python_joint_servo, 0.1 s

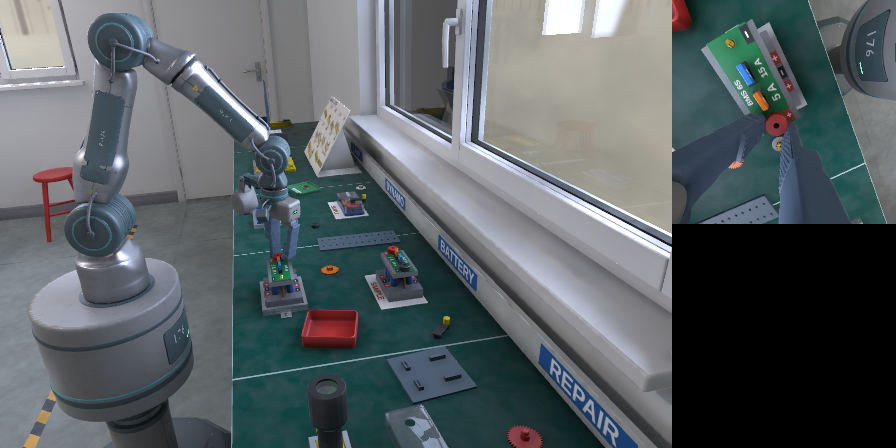R joints -8 13 126 4 45 -55, 419 65 94, -7 5 -100, -86 51 8, 24. Torso joints 64. Base. Camera 647 -1026 629, -7 92 -39, 100 5 -5
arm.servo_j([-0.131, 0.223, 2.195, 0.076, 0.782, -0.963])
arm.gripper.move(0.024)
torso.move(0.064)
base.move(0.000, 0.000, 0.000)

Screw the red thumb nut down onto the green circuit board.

arm.servo_j([-0.131, 0.222, 2.197, 0.087, 0.776, -0.849])
arm.gripper.move(0.039)
